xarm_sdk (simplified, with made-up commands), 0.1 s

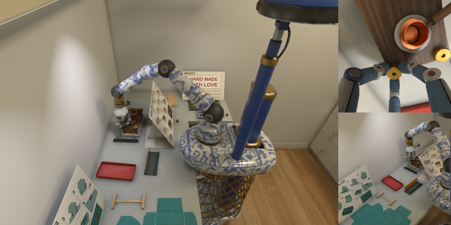R 591 -165 108, 0 0 -100, -59 81 0, 20, tips 0 -19 147, 15 8 146, -16 9 146. Base. Camera 308 827 993, -1 -78 -62, -100 1 1
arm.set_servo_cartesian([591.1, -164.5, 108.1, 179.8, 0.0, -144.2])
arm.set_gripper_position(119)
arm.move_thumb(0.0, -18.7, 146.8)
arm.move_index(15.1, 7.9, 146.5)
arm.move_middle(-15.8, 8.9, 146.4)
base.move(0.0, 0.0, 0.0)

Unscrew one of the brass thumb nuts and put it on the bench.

arm.set_servo_cartesian([591.9, -162.4, 123.8, 179.8, 0.0, -147.2])
arm.set_gripper_position(28)
arm.move_thumb(0.0, -11.8, 144.1)
arm.move_index(7.1, 2.3, 142.5)
arm.move_middle(-9.4, 4.5, 143.3)
base.move(-0.1, 0.1, 0.0)
